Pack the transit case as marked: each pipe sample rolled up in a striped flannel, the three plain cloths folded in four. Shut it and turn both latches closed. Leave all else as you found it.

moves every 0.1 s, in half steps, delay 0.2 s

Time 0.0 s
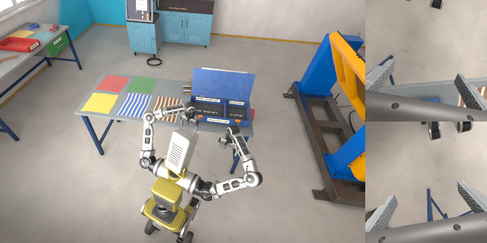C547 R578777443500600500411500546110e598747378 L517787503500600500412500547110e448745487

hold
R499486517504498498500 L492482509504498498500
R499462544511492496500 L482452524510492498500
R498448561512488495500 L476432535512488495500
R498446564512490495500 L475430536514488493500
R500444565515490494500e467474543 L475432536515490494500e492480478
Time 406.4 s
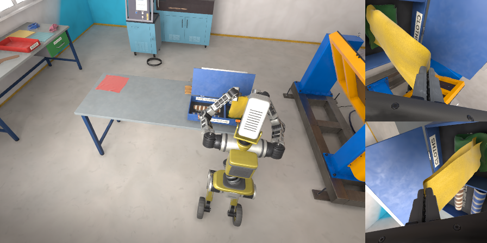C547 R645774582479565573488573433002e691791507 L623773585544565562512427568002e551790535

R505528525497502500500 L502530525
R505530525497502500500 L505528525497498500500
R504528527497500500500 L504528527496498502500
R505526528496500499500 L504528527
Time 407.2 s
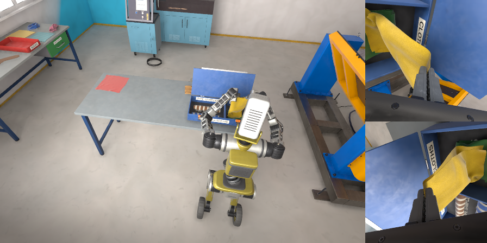C547 R647786594480569570488569429002e688793508 L625786597543568559512431571002e553792534

R505526528496500499500 L505526528497500500500
R505524528496502499500 L504526527496500502500
R505526528497502500500 L504526527
R506526526497500500500 L505526528499498502500
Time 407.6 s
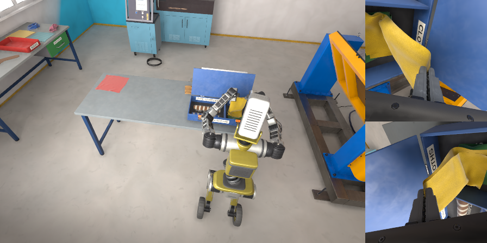C547 R648792600480571568488567427002e686793509 L626792603542571557513433573002e556792534

R506526526496500499500 L505526528496498502500
R505524528496502499500 L504524527
R505524528497502500500 L504526527496500502500
R505526528497502500500 L504526529496500502500
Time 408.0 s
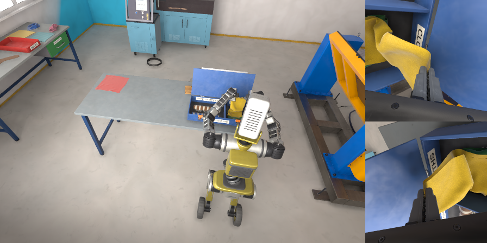C547 R650798606481573566487565425002e683791510 L628798610540573556513435575002e559790534

R505526528496500499500 L504526529496498502500
R505526528496500499500 L502526528
R505522525497502500500 L505524525497500500500
R504514514497502500500 L503512515
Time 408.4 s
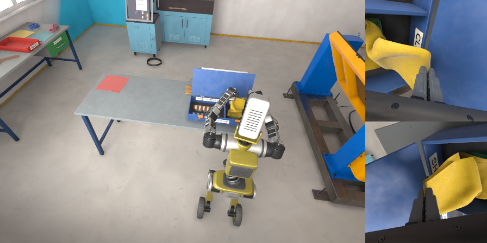C547 R651804612481575564487563423002e678788513 L629804616539575554513438577002e564787534

L500502506499498502500
L497500500
hold
hold
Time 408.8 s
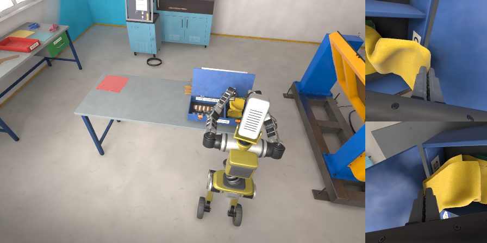C547 R651806615481575563487562422002e676787513 L629806619539576553513439578002e567785534

L500500500
hold
hold
hold
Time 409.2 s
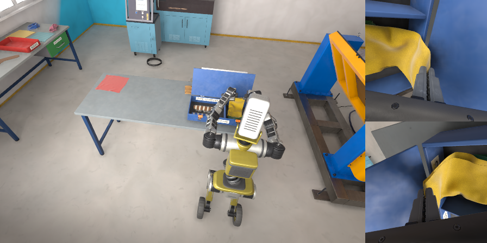C547 R651806615481575563486561422002e676787513 L629806619539576553513439578002e567786534

hold
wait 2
R501502498 L500502497
R499506486496500499500 L496506486497500500500
R496510473493502499500 L492510475495500503500
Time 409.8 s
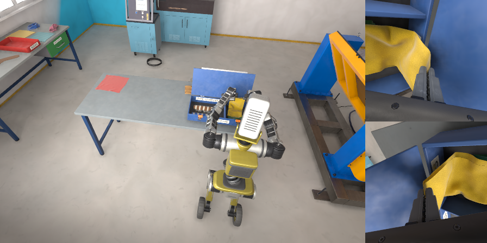C547 R651806615481575563486561422002e676787513 L629806618539576553513439578002e566786534

R495512469493502499500 L492514469492498504500
R495516469490500499500 L495514469492498504500
R496518471490500499500 L493518471492500504500
R496520471490502499500 L494520474490500505500
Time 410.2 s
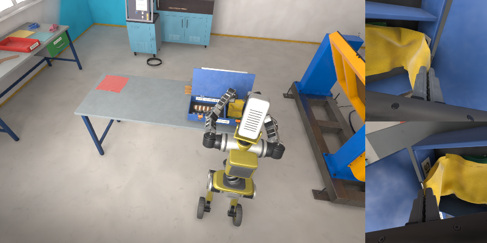C547 R650809609482579559486557419002e679791512 L628809612537579549514443581002e563790534

R498522472490502499500 L494524474489498504500
R498524475492500501500 L494524474490498502500
R496526473492500501500 L495524475492500504500
R498526475490502499500 L495526475492500504500
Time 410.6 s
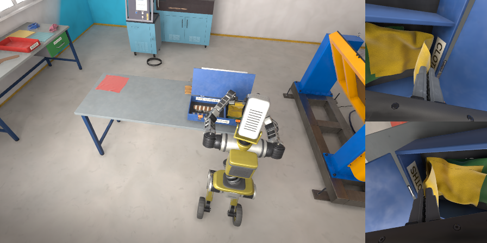C547 R649814602482583553486552416002e681795510 L627814606535583544515449585002e561794533

R497526476488502498500 L495524475492498504500
R497524476490500499500 L494526476490498505500
R497526476490502499500 L494526479490500505500
R498528477490502499500 L497528479490500505500
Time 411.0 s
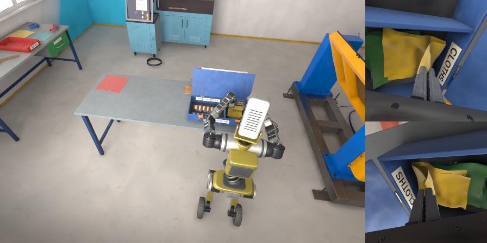C547 R648819597482586547485545412002e682798508 L626819601533586539515455588002e559797532

R497528479488500498500 L494528479490498505500
R497528479488500498500 L495528478490498505500
R497528479490502499500 L494528479492498504500
R498528477492502501500 L494528479492500504500
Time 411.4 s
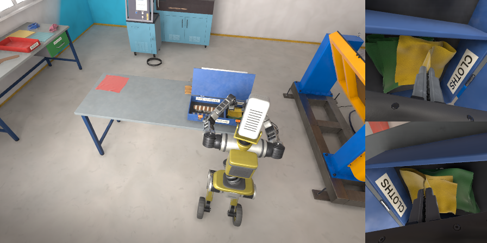C547 R647825592483590541485538409002e682801507 L625825596529590533516461591002e559800531

R498526477493500499500 L494526479492500504500
R498526480493500499500 L496524481493500502500
R500516487 L496516489
hold
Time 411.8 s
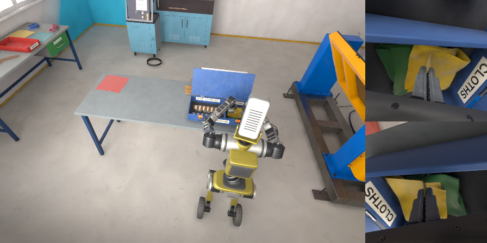C547 R646831588483592536484533407002e683804505 L624831591528592528517467593002e558803530

hold
hold
R502492501498500499540 L500492500499498502540
R502486501496502499540 L498486499496498502540
R499488502497500500531 L501488498497500500540
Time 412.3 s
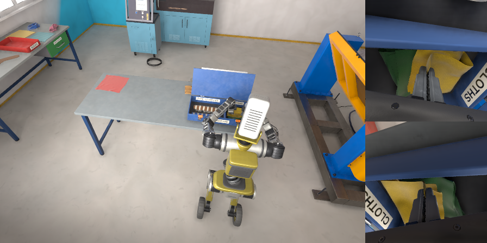C547 R646832587483592535484532407006e683804505 L624832591528592527517468593002e558803530

L502496501499500502516
hold
hold
hold
